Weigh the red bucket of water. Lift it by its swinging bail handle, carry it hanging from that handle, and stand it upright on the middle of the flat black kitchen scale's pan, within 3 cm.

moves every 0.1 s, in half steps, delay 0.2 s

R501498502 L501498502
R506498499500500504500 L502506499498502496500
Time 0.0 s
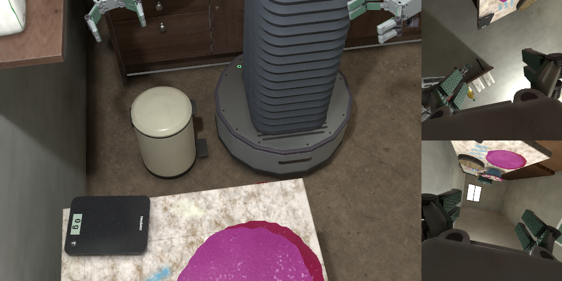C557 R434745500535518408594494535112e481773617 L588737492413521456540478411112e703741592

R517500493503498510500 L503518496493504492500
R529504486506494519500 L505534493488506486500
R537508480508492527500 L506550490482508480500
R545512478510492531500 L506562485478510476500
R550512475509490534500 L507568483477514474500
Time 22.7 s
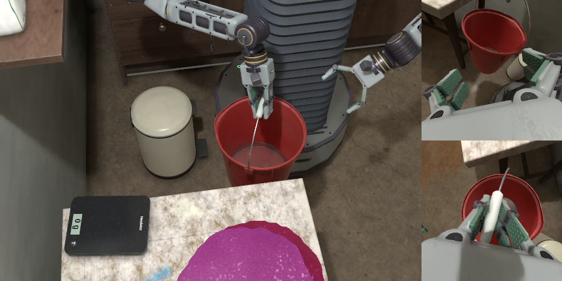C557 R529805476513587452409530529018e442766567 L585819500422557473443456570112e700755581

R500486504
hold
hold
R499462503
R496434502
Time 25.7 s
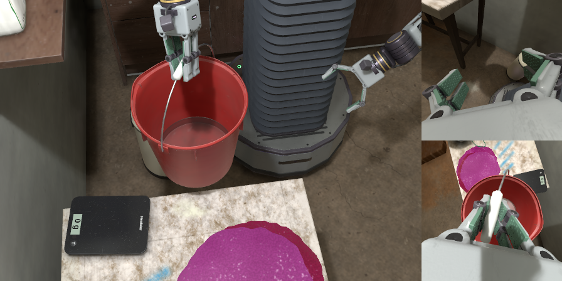C557 R475718438507587451414530541018e432726538 L585819500423557473443456570112e700755582

R419494431498508501500
R420496432498508501500
R420496432496508502500
R423494435496510502500
R429494441498508501500
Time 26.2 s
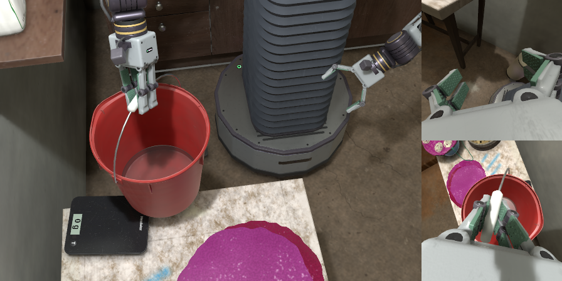C557 R452720418504587451417530546018e437724530 L585819500423557473443456570112e700754582

R437492448498508501500
R448494455
R457496464496506502500
R466502471
R474508478
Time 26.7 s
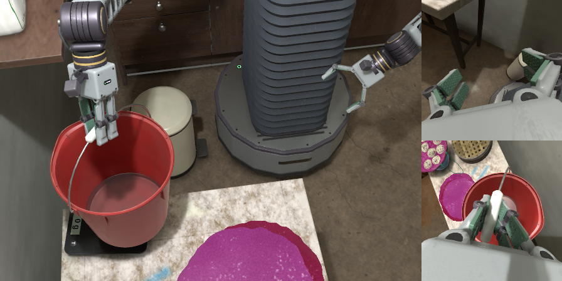C557 R434722403501587450419530551018e444718521 L585819500423557473443456570112e700754582

R481512483
R491512491
R499510498
R506508503
R507510505
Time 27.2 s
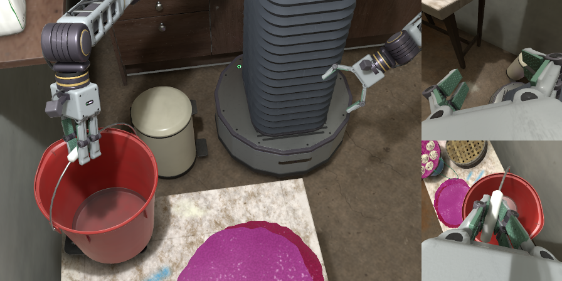C557 R427728397500586449420530552018e447716518 L585819500423557473443456570112e700754582

R507508505
hold
R505508504503500501500
hold
hold
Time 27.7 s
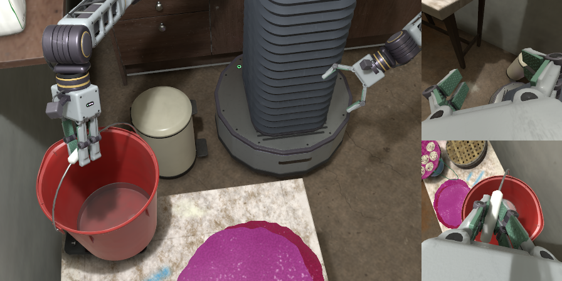C557 R427729397499586449420531552018e447717518 L585819501422557473443456570112e700755582

R502500504
R500502500500500500512
R500500500
hold
hold
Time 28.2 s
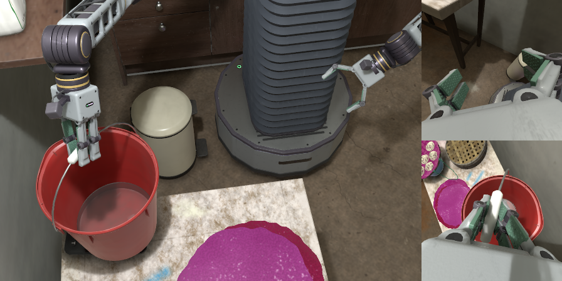C557 R427729397500586448420531552023e447717518 L585819500422557473443456570112e700755582

R506496503501500502500
R511498499506500511500
R519498492510500518500
R524498489512500523500
R525500491512500523503
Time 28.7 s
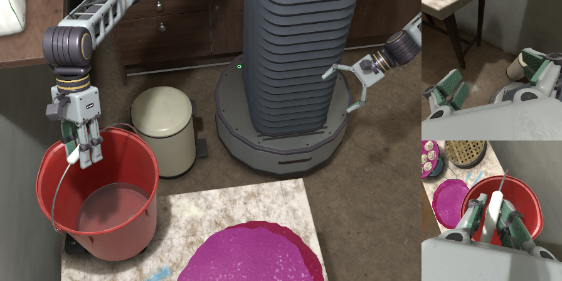C557 R428729396496587451419526553030e450715516 L585819501423557473443456570112e700755582

R521498493513500525500
R520498496513500525505
R521498497513500525500
R520500496513500527500
R520498496513500527500
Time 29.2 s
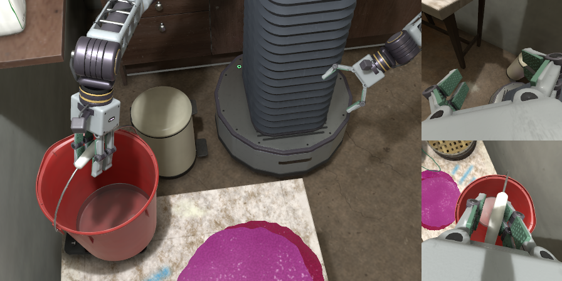C557 R433730393477590462416502554036e459711510 L585819500422557473443456570112e700755582

R523500496513500527508
R529498495514500529500
R537500493514498534507
R544500492515498535500
R544504492515498535512
